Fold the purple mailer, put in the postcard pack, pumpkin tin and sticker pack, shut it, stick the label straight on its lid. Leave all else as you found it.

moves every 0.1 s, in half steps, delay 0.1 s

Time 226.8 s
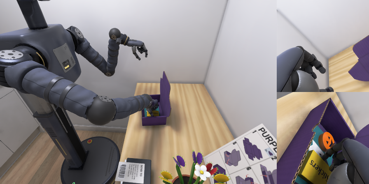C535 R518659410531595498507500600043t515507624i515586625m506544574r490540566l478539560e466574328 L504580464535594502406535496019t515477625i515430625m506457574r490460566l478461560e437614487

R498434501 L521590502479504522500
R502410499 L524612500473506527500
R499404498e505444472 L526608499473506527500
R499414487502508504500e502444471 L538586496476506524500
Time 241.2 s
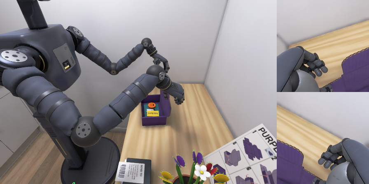C535 R538608384496594534600503502029t515525624i521569625m504569625r487569622l472572609e456584316 L536608455497594466400496497027t515473624i521432625m504431625r488431622l472429609e449608480

R498542514t500508498i500496499m500498499r500498500 L499538487t500493499i500503500m500502500r500502500e483512506
R499534512t500502500i500498500m500498500r500496500l500496500 L500532489t500497500m500504500r500504500l500504500e486508508
R498528510t501508498i500496499m500498499 L499528492i500503500r500503500
R497522508t500499501i500499501m500498501r500498500 L499522492t500495499i500502500m500501500
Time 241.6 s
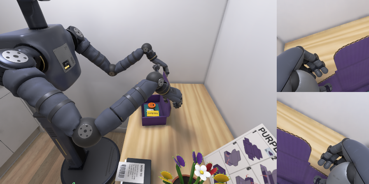C535 R537616387496594534600504502023t515529624i521566625m504567625r487566622l472568609e455587318 L536616452497594466400496498021t515470624i521434625m504434625r488434622l472432609e445610481

Rt500504500i500498500m500499500 Lt500501500i500501500m500501500
R500504500t501511497i500494498m500496499 L499502498t500497499i500501500
R500500500t500501500i500498500m500499500r500497500l501496500 Lt500502501m500502500r500503500l500503500
Rt500506498i500495499m500497499r500495500l501494500 Lt500498501i500503500m500504500r500505500l500506500
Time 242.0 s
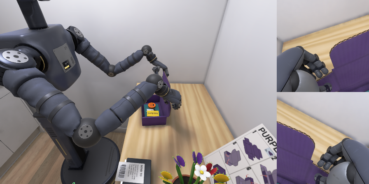C535 R537618387496594534600503502011t516537622i521561624m504564625r487565622l472567609e454589319 L536618452497594466400496498018t515468623i521436625m504435625r488435622l472433609e444611480

Rt499497502i500499501m500496501r500495500l500494500 Li500503500m500504500r500505500
Ri500497501r500495500l500495500 Lt500496500i500504500m500504500r500505500l501506500
Rt499499502m500496501r500495500l500494500 Lt500495500i500504500m500504500r500505500l501506500
Rt500502501i500496500m500495500r500495500l500494500 Li500504500m500504500r500505500l500506500
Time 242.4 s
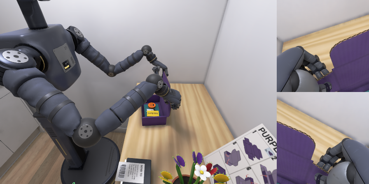C535 R537618387496594534600503502010t515535624i521559626m504560626r487558622l472559609e454589319 L536618452497594466400496497011t515466624i521440625m504440625r488442622l472441610e444611480

Rt500504500i500494500m500494500r500495500l500494500 Lt500496500i500504500m500504500r500506500l500505500
Rt500505500i500494500m500494500r500495500 Lt500496500i500504500m500504500r500505500
Rt500505500i500494500m500494500 Lt500495500i500504500m500504500
Rt501508497i500496498m500498499r500498499l500498500 Lt499500500i500504500m500505500r500500499
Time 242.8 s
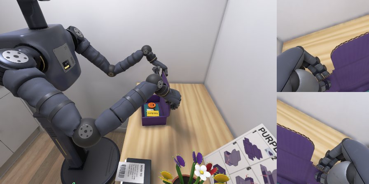C535 R537618387496594534600503502001t515538625i521554626m504554626r487553622l472553610e454589319 L536618452497594466400496498002t515462625i521445625m504445625r487447622l472447610e444611480

Rt502520491i499490495m500497497r501497499 Lt500501499i500504500
Rt504530485i499485492m501494495r501496498 Lt501486495i500504498m500502499r500503499l500502500
Lt503474489i499509495m500503497r501503499
Ri499484492m501492496r501495498l501499500 Lt504466484i499513493m501506496r501504499
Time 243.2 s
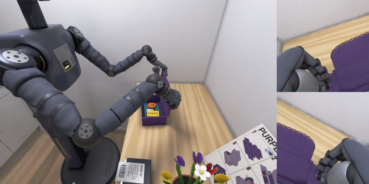C535 R537618387496594534600503502000t515541624i521553625m504553625r488552622l472551610e454589319 L536618452497594466400496498000t515461624i521447625m504447625r487448622l472448610e444611480

R500498500501502502500t503528486 Lt503469485i499515493m501507496r501505498
R496498502500516504500r500496498 L497498499499486503500t503471486m501508496e498500510
R493498503501530506500m500493497 L493498499498470505500e496500511
R490498502501538506500 L490498498499462507500
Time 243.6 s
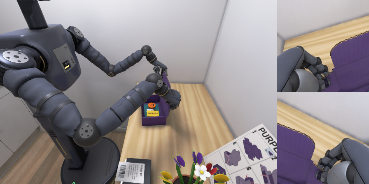C535 R537618387497594534600506495000t516541624i521553625m505553625r487552621l473550610e454589319 L536618452498594466401495491000t516459624i524446625m505447625r488448622l472449610e444611481

R488498503501540508500 L489498496500460509500e499502492
R490498502500540509500 L489498496500460509500e502498499
R491500504501540508500 L491500495499460507500e505500496
R492500506501540508500 L491500495497460508500e505498498
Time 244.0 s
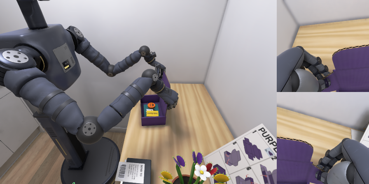C535 R535618387501594535594511467000t515540624i521552625m505553625r487553622l473550610e455591323 L534618451503594466408490463000t516459624i524447625m505447625r488447622l472449610e443611481

R490498507503540507500 L491498495495460509500e509496496
R492498506503540507500 L491498495494462507500e509494491
R492500506503540507500 L492500492496462506500e511492495
R492498506505540506500 L491500491496460506500e511492495
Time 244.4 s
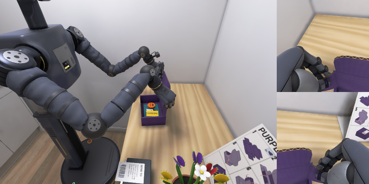C535 R534618388506593535580516442000t515540624i521552625m505553625r487552622l473550610e456592329 L532618450508593465422484439000t516459624i524447625m505447625r488447622l472449610e445611480

R491498509506540504500 L490500493494460505500e513492499
R489500509505540502500 L490500491493460503500e507496490
R489500509507540501500e507496521 L490500491492460501500e505498487
R488500508507540501500e515484509 L490500491492460501500e504500481
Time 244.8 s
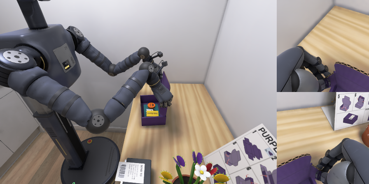C535 R532618390514592535560520423000t515540624i521553625m505553625r487552621l473550610e457594335 L531618449516592465444479420000t516459624i524447625m505447625r488448622l472449610e447609479

R489500509507540501500e518478505 L490500491494460501500t503470485r501506497
R486502508510540498500e509492509 L487502490492462497500
R484502509510538493500 L484502489490464491500
R480504509510538489500 L480504489489464490500
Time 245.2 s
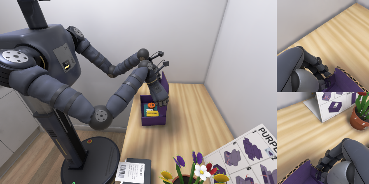C535 R530618391526590535536525410000t515540624i521552625m505553625r487552621l473550610e460591337 L529618447527590466468475409000t516460624i524447625m505447625r488449621l472449610e447610474

R478504510510536487500 L478504490490464487500t503470485i496516492r501504498
R473508508512532482500 L474508490489468481500
R468512506511526475500 L468512492490474474500
R463516506510518467500 L462516493492482468500
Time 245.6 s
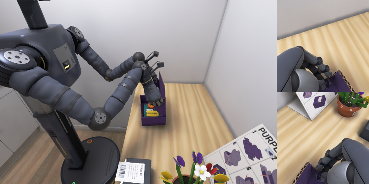C535 R526619393544583533516528405000t515540624i521552625m505553625r487551621l473550610e456596340 L525619446546583469488472405000t517460625i526448624m505447624r488448621l472449610e441615469

R460520505508512464500 L460520494493488464500
R460526503505506463500e442548478 L458526495496494462500e412534528
R461530502503502462500e427558484 L459528496497498460500e408528539
R463534501502498460500t503530485i499485494e416562487 L462532497499500459500t503468485i493516492m500506497r500503498e405522542
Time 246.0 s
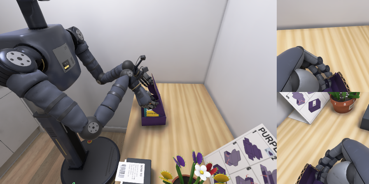C535 R518623393567568531515528405000t515539624i521552625m505553625r487551621l473550610e447605337 L517623445568568472488472405000t517461625i527449624m505447624r488449621l472449610e425623471

R465538500501498458500e410558490 L466536498502502460500
R467538499499496459500e414548488 L469536499503504462500
R471536500494492463500e422538487 L471538500505508463500t505469485i499514494m500507497r500503499
R478530499486486469500e431528487 L477534503515514469500
